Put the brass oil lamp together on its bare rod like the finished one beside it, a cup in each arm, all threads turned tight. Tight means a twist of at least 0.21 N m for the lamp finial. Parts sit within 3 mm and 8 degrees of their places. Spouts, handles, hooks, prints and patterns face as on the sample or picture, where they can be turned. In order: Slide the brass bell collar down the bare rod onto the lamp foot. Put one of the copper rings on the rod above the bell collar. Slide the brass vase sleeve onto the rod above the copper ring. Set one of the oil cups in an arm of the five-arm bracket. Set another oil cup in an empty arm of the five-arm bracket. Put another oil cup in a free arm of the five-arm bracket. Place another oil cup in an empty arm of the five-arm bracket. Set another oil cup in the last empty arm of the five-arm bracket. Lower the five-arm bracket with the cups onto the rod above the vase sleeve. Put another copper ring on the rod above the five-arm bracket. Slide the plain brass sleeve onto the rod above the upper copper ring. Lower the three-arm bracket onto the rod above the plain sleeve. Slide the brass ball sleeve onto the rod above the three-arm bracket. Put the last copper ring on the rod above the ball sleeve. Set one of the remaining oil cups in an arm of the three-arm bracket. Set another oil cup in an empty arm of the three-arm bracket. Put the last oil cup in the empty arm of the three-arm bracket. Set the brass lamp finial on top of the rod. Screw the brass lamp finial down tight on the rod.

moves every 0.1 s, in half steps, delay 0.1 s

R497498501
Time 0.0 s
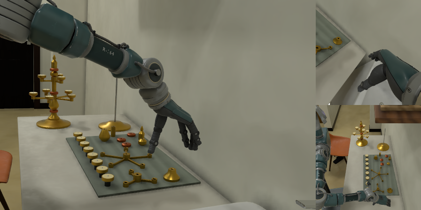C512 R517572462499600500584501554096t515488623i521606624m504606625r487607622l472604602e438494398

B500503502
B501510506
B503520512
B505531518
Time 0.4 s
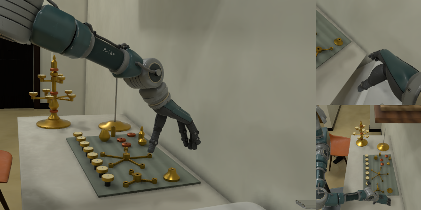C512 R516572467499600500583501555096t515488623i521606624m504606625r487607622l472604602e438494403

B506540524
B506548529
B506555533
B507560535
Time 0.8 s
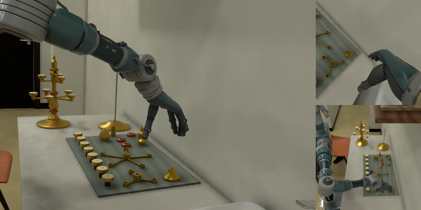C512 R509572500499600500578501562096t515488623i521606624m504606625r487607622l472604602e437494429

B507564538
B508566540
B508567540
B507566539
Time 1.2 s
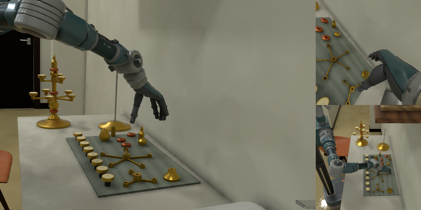C512 R494572544499600500571501571096t515488623i521606624m504606625r487607622l472604602e431494465

B507564538
B507561537
B507556534
B506549529
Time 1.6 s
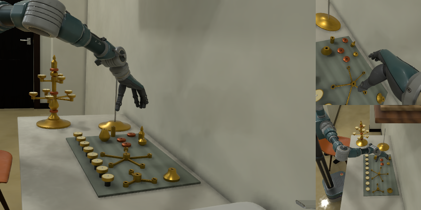C512 R475572583499600499562501578096t515488623i521606624m504606625r487607622l472604602e422493497

B505540524
B504532519
B503523514
B502513508
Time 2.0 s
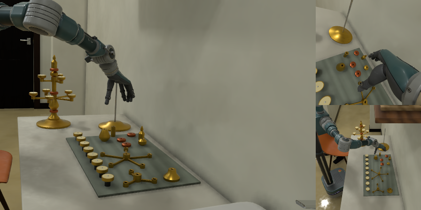C512 R463572603500600499557501582096t515488623i521606624m504606625r487607622l472604602e415493514

hold
hold
hold
hold
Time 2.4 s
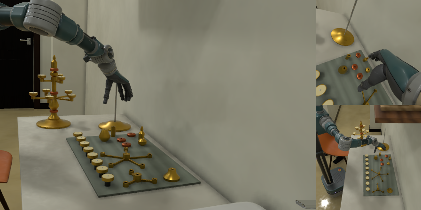C512 R463573604499600500557501582096t515488623i521606624m504606625r487607622l472604602e414494516

hold
hold
hold
hold
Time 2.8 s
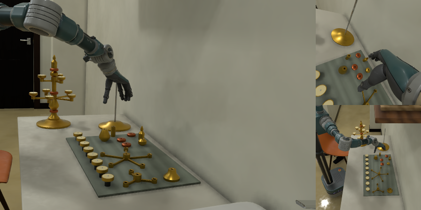C512 R462572605499600500557501582096t515488623i521606624m504606625r487607622l472604602e414494516

hold
R496498498
R501492492498502499500
R510484476497504497500
R521474455497508497500e486472481
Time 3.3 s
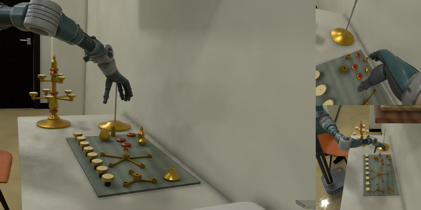C512 R463571604500600499558501582096t515488623i521606624m504606625r487607622l472604602e414492515

R528464434495512496500e478466474
R534456414496516494500e469462465
R530456398497522497500e457462454
R526458387499526497500e451468451
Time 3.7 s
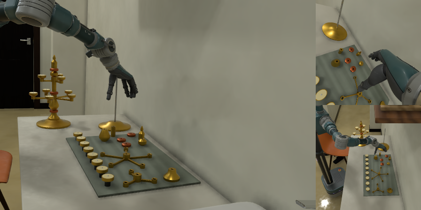C512 R470564587503600496566501575096t515488623i521606624m504606625r487607622l472604602e406483507

R516466383502526501500e445476449
R508476388504526502500e445488451
R500484402506524502500e449496457
R493492423505518504500e459502468
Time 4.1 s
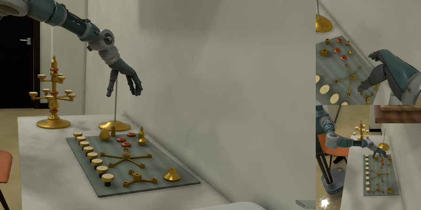C512 R473557563502600498579500561096t515488623i521606624m504606625r487607622l472604602e394479496

R491496449503512503500e471506477
R496500474502508501500
R498500495
hold
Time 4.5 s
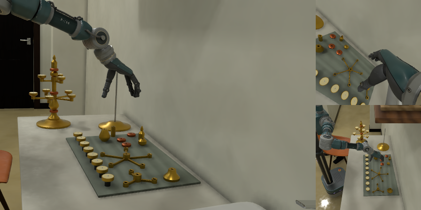C512 R472557553500600501584500554096t515488623i521606624m504606625r487607622l472604602e390480493

hold
hold
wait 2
R495498502
hold
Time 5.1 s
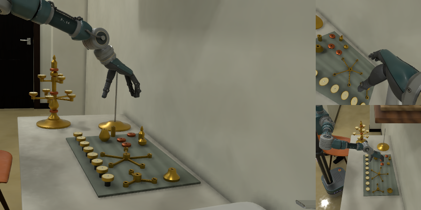C512 R472557553500600500584500554096t515488623i521606624m504606625r487607622l472604602e390480493

hold
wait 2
Ri498500500m500487500r500495501
Ri496500500m500461491r500472499l501485506
Ri495500500m501444468r501440477l505454502
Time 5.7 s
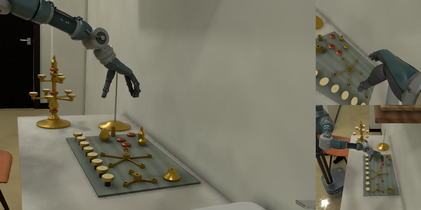C512 R472557553500600500584500554094t515488623i519606624m504589624r487597623l472601604e390479493

Rm502454454r502442452l507437477
Ri498500500m502478461r505468448l506454454
Rl504483460
Rm500499493r500500489l501499481
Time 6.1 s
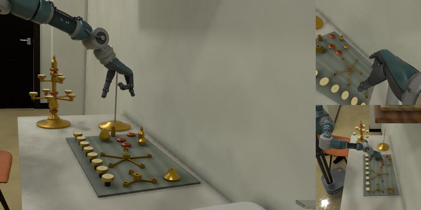C512 R472557553500600500584500554072t515488623i516605624m506544577r490540569l478538567e390479493

Rm500500498l500501494
R501500498t500504501i500496501r500500499l501500496
R512500492500502500500t500510501i500490501
R521502485502510501500t500511501i500488501
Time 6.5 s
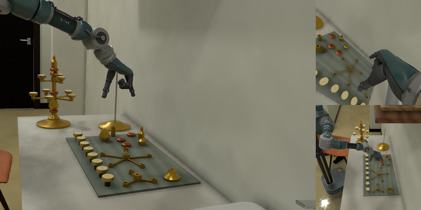C512 R473557552500600500585500553065t515492624i515600625m506544575r490540566l479539560e390480493

R530506480505520504500t500513500i500487500
R533506477508528506500t500512500i500487500
R531506478511534505500t500513500i500488500
R528506479510534502500t500510500i500490500m500500499r500500499l500500499
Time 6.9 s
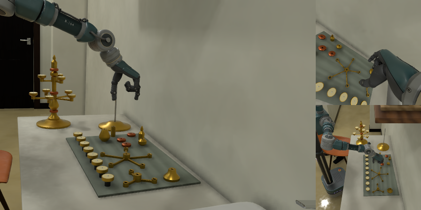C512 R480558548497600507593500536041t515508624i516583625m506544575r490540566l479539560e392481495

R528506479510534502500t500501500i500499500m500500499r500500499
R528504479510534502500t499500500i500498500r499500500
R528504479510534502500t501517498i501483498m500500498r500500499l500501499
R528506479511534500500t499500500i499500500m500500501r500500501l500500501
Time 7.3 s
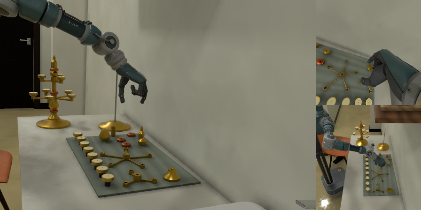C512 R487559543498599515599500511030t515515624i516575625m506544573r490540565l479539559e395481496

R528506479512534498500t500499500m500500501l500500501
R526506478512534498500i499510501r500500501
R526504478511534500500t500498500
R526504478512534498500
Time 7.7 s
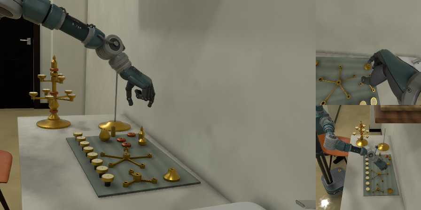C512 R494561538503597524599500485033t515514624i515580626m506544574r490540566l478539560e397482498

R526506480510534498500
R526506478510534496500
R526506480510534496500
R526506480510534496500
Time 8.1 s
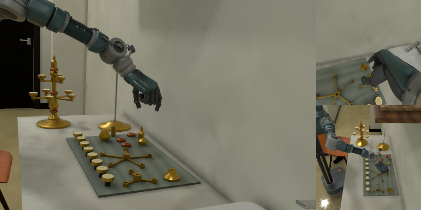C512 R500562534512595529592500461033t515514624i515580626m506544574r490540566l478539560e400484500

R526504480509534495500
R526504480509534493500
R526506480509534493500
R526506480508534492500
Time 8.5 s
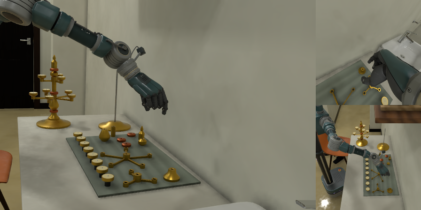C512 R507564529524592531579500439033t515514624i515580626m506544574r490540566l478539560e403486503

R526506480508534492500
R526506480508534492500
R528506479508532490500
R528506479506528492500
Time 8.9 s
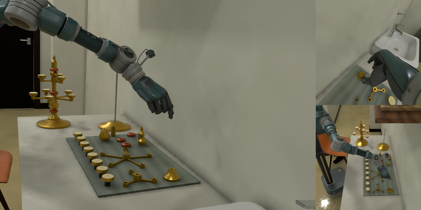C512 R514565524537588529561500421034t515514624i515580626m506544574r490540566l478539560e407490506

R526506480502518494500
R518504488501508498500
R507500494
hold
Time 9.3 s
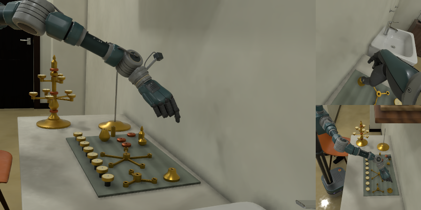C512 R519566521542587527554500416034t515514624i515580626m506544574r490540566l478539560e410493510

hold
hold
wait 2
R496504500e504514502
R496514500e503524503
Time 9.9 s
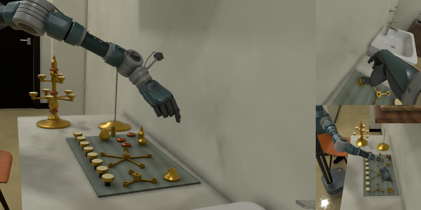C512 R519566521542587527554500416034t515514624i515580626m506544574r490540566l478539560e410493509

R497526501e504534506
R497538501e506544507
R497550501e506550507
R497550501e506548507
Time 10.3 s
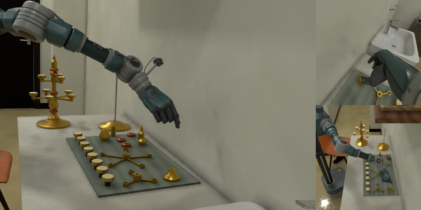C512 R519572521542587527554500416034t515514624i515580626m506544574r490540566l478539560e410499509

R496540500e506542507
R496532500e504538506
R496534500e504540506
R496538500e504544506
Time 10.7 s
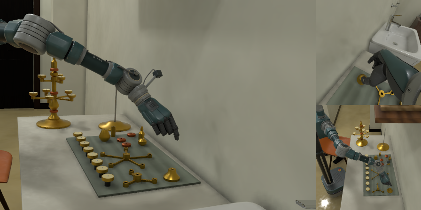C512 R519583521542587527554500416034t515514624i515580626m506544574r490540566l478539560e410510510

R496540500e505546504
R497538501e505546504
R497536501e504542506
R496534500e504540506
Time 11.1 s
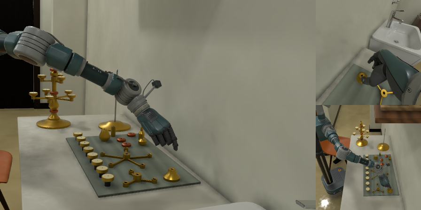C512 R519592521542587527554500416034t515514624i515580626m506544574r490540566l478539560e410519510

R496538500e504542506
R496540500e505546504
R497536501e503546503
R497526501e502542501
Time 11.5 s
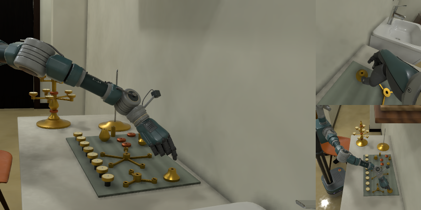C512 R519601521542587527554500416034t515514624i515580626m506544574r490540566l478539560e410527510

R496514500e502528501
R496504500
hold
hold
